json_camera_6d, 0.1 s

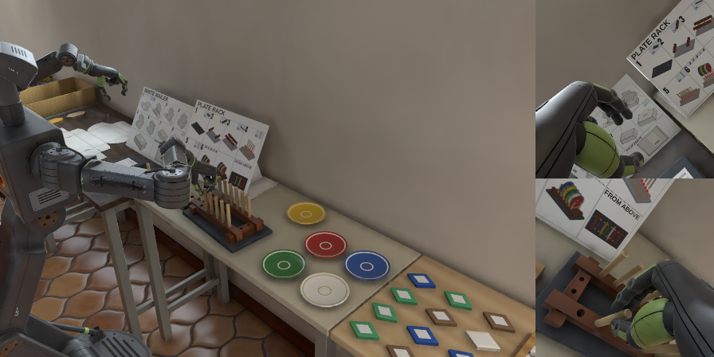R -215 41 1707, 3 87 49, 77 -34 55, 7, tips 15 34 124, 24 53 125, 6 58 125, -10 41 60, -22 40 54. L -587 -324 1936, 19 81 55, -85 42 -32, 44, tips 15 -17 124, 24 -76 126, 6 -76 125, -10 -40 66, -22 -39 59. Base. Camera 998, -3 -87 -49
{"right": {"position": [-0.215, 0.041, 1.707], "rotation": [-0.640, -0.362, 0.678, 0.768, -0.336, 0.545], "gripper": 0.007, "thumb": [0.015, 0.034, 0.124], "index": [0.024, 0.053, 0.125], "middle": [0.006, 0.058, 0.125], "ring": [-0.010, 0.041, 0.060], "little": [-0.022, 0.040, 0.054]}, "left": {"position": [-0.587, -0.324, 1.936], "rotation": [0.487, 0.411, -0.771, -0.852, 0.417, -0.316], "gripper": 0.044, "thumb": [0.015, -0.017, 0.124], "index": [0.024, -0.076, 0.126], "middle": [0.006, -0.076, 0.125], "ring": [-0.010, -0.040, 0.066], "little": [-0.022, -0.039, 0.059]}, "base": [0.000, 0.000, 0.000]}

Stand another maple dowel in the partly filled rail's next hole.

{"right": {"position": [-0.215, 0.040, 1.706], "rotation": [-0.640, -0.362, 0.678, 0.768, -0.337, 0.545], "gripper": 0.035, "thumb": [0.015, 0.020, 0.124], "index": [0.024, 0.073, 0.125], "middle": [0.006, 0.073, 0.125], "ring": [-0.010, 0.040, 0.063], "little": [-0.021, 0.039, 0.057]}, "left": {"position": [-0.587, -0.324, 1.936], "rotation": [0.487, 0.412, -0.770, -0.852, 0.418, -0.316], "gripper": 0.044, "thumb": [0.015, -0.018, 0.124], "index": [0.024, -0.076, 0.125], "middle": [0.006, -0.076, 0.125], "ring": [-0.010, -0.040, 0.066], "little": [-0.021, -0.039, 0.060]}, "base": [0.000, 0.000, 0.000]}
